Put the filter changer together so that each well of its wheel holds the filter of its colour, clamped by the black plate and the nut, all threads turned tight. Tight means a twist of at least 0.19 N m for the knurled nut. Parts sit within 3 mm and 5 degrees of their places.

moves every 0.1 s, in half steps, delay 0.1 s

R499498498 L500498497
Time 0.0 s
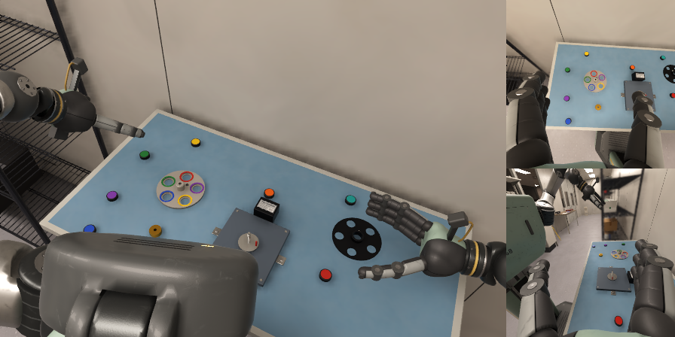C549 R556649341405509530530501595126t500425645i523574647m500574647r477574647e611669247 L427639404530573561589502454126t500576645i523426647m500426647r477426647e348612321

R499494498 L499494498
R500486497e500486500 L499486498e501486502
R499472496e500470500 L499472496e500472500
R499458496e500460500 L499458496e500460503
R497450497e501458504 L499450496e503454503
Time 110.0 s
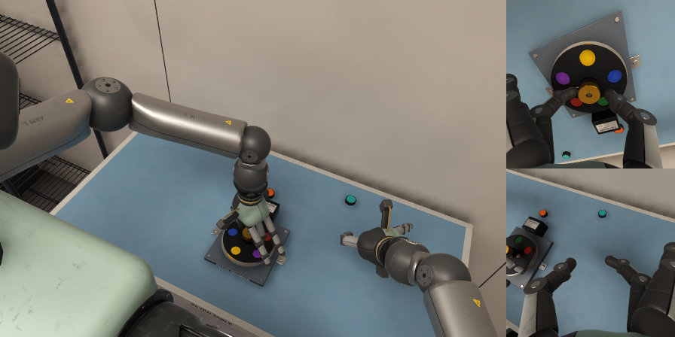C549 R567693368498574567600500503044t500468645i523602630m500530647r477602629e570626245 L502715386500600502432498573041t500530645i523398629m500472646r477399630e434617390

L497498500499394498500r500498498e502506499
L496498501500394500500e500504497
L496498501500396500500t500498500m500501500r500499499e505504496
L497498500500394500500t500495500m500505500e509498495
L496500498500400500500
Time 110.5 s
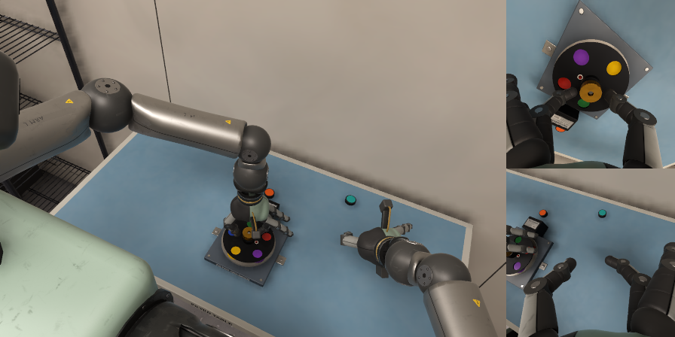C549 R567693368498574567600500503044t500468645i523602630m500530647r477602629e570626245 L502715386500600502402500482040t500529645i523398629m500472646r477399631e433617390

L497498500499440498500t500495500m500505500r500498498
L496498498t500499500m500501500
Lt500496499i500501501m500505499r500499499
L499498498500510500500t500493498i500504503m500510497r500501501
L499498498500546500500t500489497i500506505m500515495r500505504e515482495
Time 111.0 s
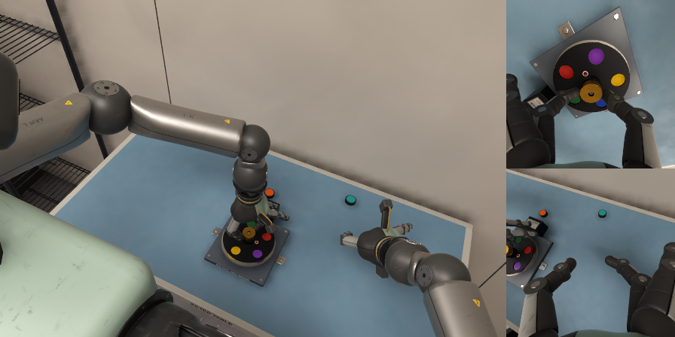C549 R567693368498574567600500503044t500468645i523602630m500530647r477602629e570626245 L502715386500600502414501449030t500525645i523398630m500477646r477400632e433619390

L499498498502586499500i500506505r500507505
L497496497502606499500t500489497i500506505m500514496r500507505
L497496497500610500500t500489497i500507505r500507505
L497496497500610500500i500507504m500515495r500507504
L496496495500608500500i500507504r500507504
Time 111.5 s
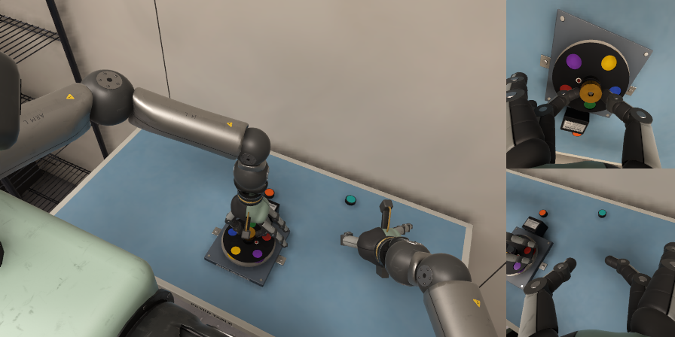C549 R567693368498574567600500503044t500468645i523602630m500530647r477602629e570627245 L503715386500600501405500531028t500524645i523408637m500478646r477409639e435613390

L496498495500608500500i500507504r500506503
L495498497502608499500i500506504r500506503
L493496495502610499500i500506503r500506503
L492496497501610502500i500506503r500506503
L493498498501608502500i500506503e516482489
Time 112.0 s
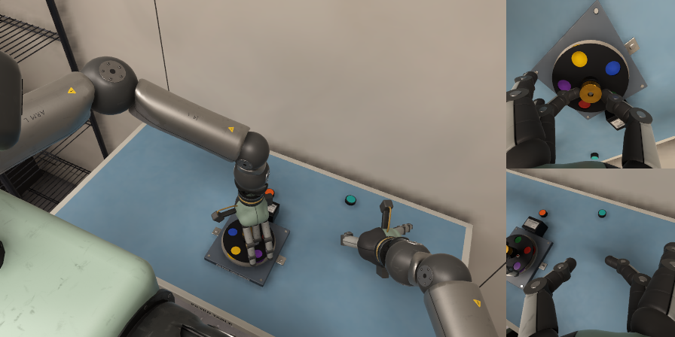C549 R568693368498574567600500503044t500468645i523602630m500530647r477602629e570626245 L503715386500600501476499597028t500524645i523418643m500478646r477419644e437605389

L492498499500610500500e508492493
L492496499500610500500e506498498
L490496501502610499500e503504497
Re500504503 L491498502502608499500e502504499
L493498504503610500500e506500495
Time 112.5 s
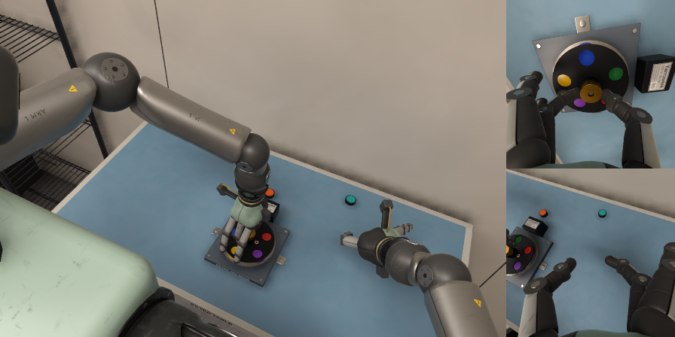C549 R568692368497574567600500503044t500468645i523602630m500530647r477602629e570626245 L502715385500600501572500570028t500524645i523422645m500479646r477422645e439602387

L493496504503608500500e505500496
L494498505501608502500e506502498
L494498505500608500500e501510502
L495496507502608499500e498508501
L495498507502606499500e504500499
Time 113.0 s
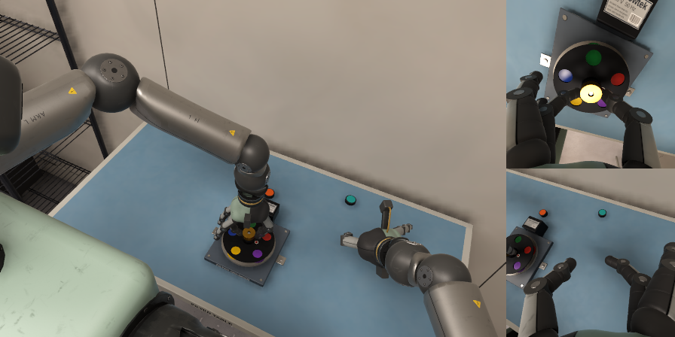C549 R567692368498574567600500503044t500468645i523602630m500530647r477602629e570627245 L502715385499600501596501473028t500524645i523422645m500479646r477422645e439603387

L497498505502608499500e506498498
L498498507502610499500e504500499
L500498506502608499500
L501496504502608499500
L500496503502600499500e515478484
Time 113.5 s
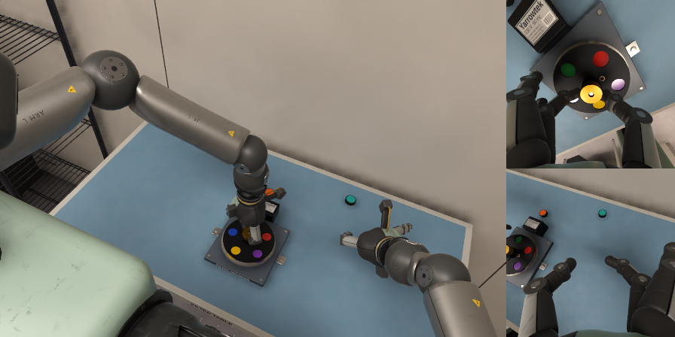C549 R567693368498574567600500503044t500468645i523602630m500530647r477602629e570626245 L502715386499600502528502404028t500524645i523422645m500479646r477422645e440601387

L501498502502564499500
L501496502502522499500
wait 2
Lt500492498m500511497
Lt500497499m500504499
Lt500501500m500499500
L501498502500490500500
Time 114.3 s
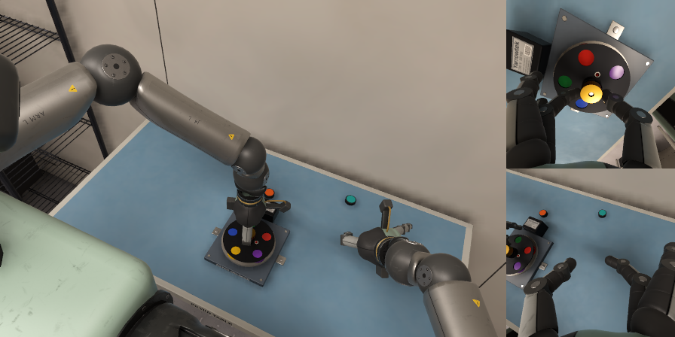C549 R567693368498574567600500503044t500468645i523602630m500530647r477602629e570627245 L502715386499600502489502401029t500525645i523422645m500479646r477422645e441597385

L500498500499452498500m500499500
L497498500499412498500t500500499m500499500
L494498502500394500500t500503500m500497500
L494500500500392500500t500504500i500492496m500495500r500492496
L494500500500392500500t500504500i500484491r500486492
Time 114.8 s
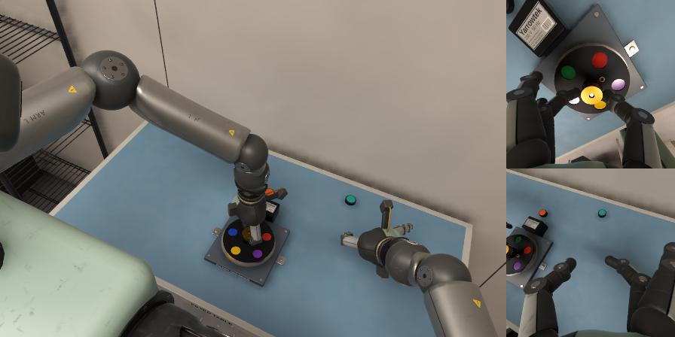C549 R567693368498574567600500503044t500468645i523602630m500530647r477602629e570627245 L502715386499600502542502409033t500528645i523422645m500477646r477422645e439602387

L496498498500392500500i500483490r500483490
L496498498500390500500t500501500i500485490r500487491
L496500498500390500500i500490492m500499500r500489492
L496500498500392500500t500499500i500493494r500492494
L496498498500392500500e503520497
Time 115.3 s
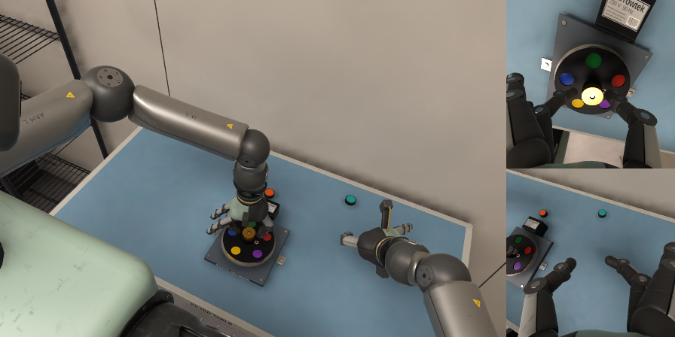C549 R567693368498574567600500503044t500468645i523602630m500530647r477602629e570627245 L502715386499600502599501490041t500531645i523402633m500472646r477403634e435612390

L497498500500392500500i500497498r500498498e505510496
L497498497500392500500e505504496
L497498497500394500500r500498498e505504496
L499498498500392500500e502502496
L499498498499392498500r500497497e506498498
